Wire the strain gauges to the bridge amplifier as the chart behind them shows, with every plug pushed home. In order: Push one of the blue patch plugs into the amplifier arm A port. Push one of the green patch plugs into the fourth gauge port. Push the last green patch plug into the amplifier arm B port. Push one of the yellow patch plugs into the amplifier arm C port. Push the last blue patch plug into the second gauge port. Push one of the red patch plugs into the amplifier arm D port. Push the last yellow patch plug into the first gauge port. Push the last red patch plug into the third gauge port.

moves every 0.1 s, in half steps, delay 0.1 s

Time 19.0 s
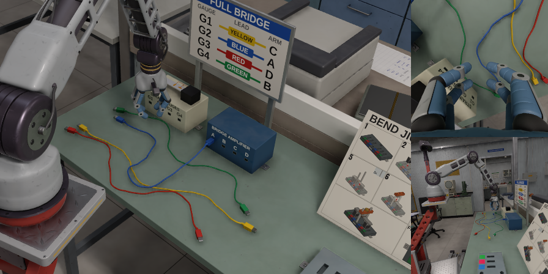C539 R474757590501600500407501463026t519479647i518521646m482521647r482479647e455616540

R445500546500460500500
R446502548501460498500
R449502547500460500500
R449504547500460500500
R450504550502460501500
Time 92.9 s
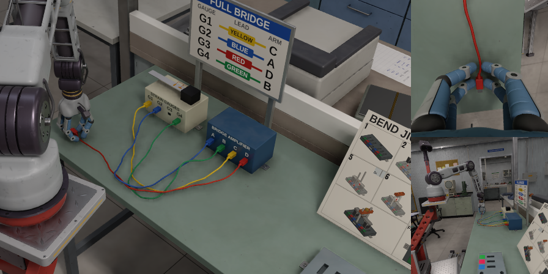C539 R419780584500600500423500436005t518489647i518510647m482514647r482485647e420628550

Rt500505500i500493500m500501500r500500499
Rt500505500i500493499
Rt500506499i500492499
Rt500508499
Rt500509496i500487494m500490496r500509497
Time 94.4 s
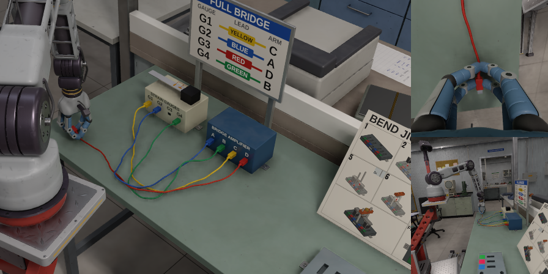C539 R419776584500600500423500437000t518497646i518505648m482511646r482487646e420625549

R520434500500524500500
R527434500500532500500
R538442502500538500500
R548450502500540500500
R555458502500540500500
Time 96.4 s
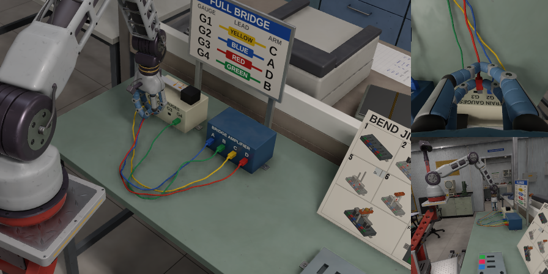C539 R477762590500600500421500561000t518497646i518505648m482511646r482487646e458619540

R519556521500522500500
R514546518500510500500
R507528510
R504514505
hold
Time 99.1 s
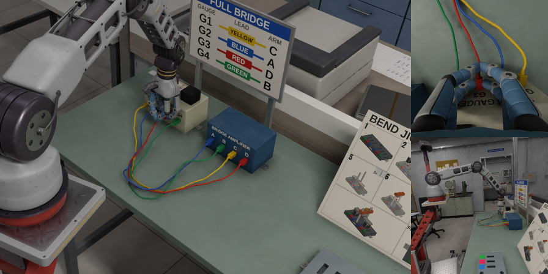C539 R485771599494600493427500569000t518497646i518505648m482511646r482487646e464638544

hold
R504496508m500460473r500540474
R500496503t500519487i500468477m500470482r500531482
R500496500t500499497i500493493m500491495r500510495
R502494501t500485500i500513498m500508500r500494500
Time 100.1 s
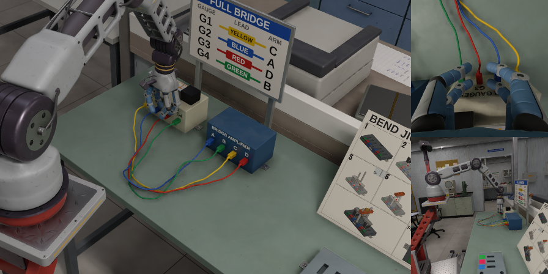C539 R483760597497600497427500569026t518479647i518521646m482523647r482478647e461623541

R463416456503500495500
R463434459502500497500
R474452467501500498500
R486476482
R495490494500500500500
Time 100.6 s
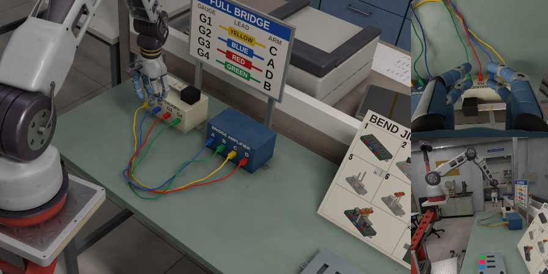C539 R476743588500600500428500569026t518479647i518521646m482521647r482479646e455604534

hold
hold
hold
hold
hold
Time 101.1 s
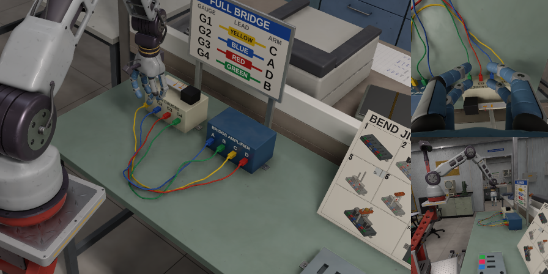C539 R475743588500600500428500569026t518479647i518521646m482521647r482479646e455604534

hold
hold
hold
hold
hold
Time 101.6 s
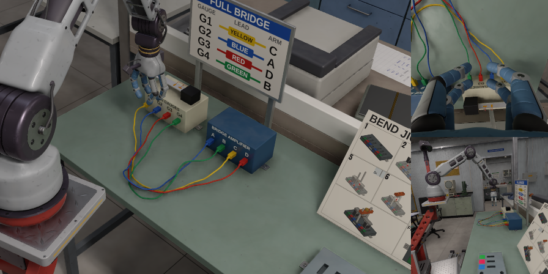C539 R475743588500600500428500569026t518479647i518521646m482521647r482479646e455604534

done
